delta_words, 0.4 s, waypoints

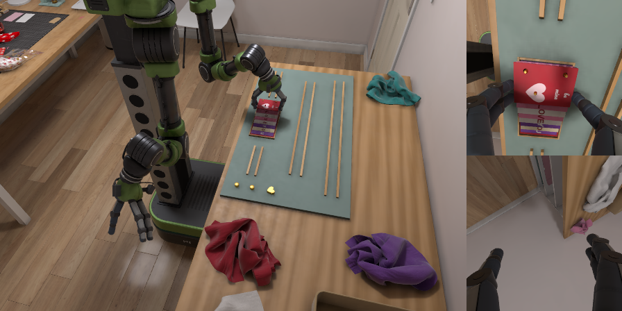R -319 825 470, -2 65 -76, 83 -41 -37, 126, tips 0 -75 146, 12 74 147, -12 74 147. L 111 924 1106, -1 100 2, 97 2 -24, 87, tips 0 51 145, 12 -53 146, -12 -53 146. Base. Camera 985, -3 74 67, 100 4 0

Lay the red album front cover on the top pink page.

R right 0 L down 1 near 1 open 10t500506500i500495500m500496500 B500500500
